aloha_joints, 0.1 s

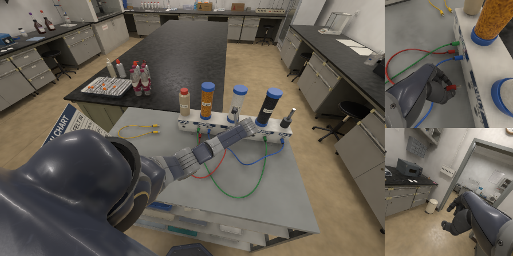R joints 80 15 -49 124 -62 -108 64, 198 -541 261, -11 -53 -84, -56 -66 50, 15, tips 15 26 124, 15 69 126, 7 43 74, -10 40 66, -22 39 59. L joints 6 47 -33 49 -6 -93 161, 630 246 48, 57 6 -82, 59 -72 37, 3, tips 17 -35 124, 16 -60 125, 7 -45 62, -10 -43 56, -22 -42 51. Torso joints 750. Base. Head 39 46. Camera 96 50 693, 54 44 -72, 63 -78 0
[0.107, 0.817, -0.578, 0.847, -0.097, -1.624, 2.810, 0.03, 0.017, -0.035, 0.124, 0.016, -0.060, 0.125, 0.007, -0.045, 0.062, -0.010, -0.043, 0.056, -0.022, -0.042, 0.051, 1.405, 0.254, -0.856, 2.168, -1.081, -1.888, 1.121, 0.16, 0.015, 0.026, 0.124, 0.015, 0.069, 0.126, 0.007, 0.043, 0.074, -0.010, 0.040, 0.066, -0.022, 0.039, 0.059, 0.750, 0.000, 0.000, 0.000, 0.679, 0.802]

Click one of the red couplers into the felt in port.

[0.104, 0.824, -0.577, 0.833, -0.096, -1.617, 2.811, 0.00, 0.016, -0.047, 0.120, 0.018, -0.049, 0.121, 0.007, -0.045, 0.062, -0.010, -0.043, 0.056, -0.022, -0.042, 0.051, 1.405, 0.254, -0.856, 2.167, -1.081, -1.888, 1.121, 0.16, 0.015, 0.025, 0.125, 0.015, 0.069, 0.126, 0.007, 0.043, 0.074, -0.010, 0.040, 0.066, -0.021, 0.039, 0.060, 0.750, 0.000, 0.000, 0.000, 0.678, 0.802]
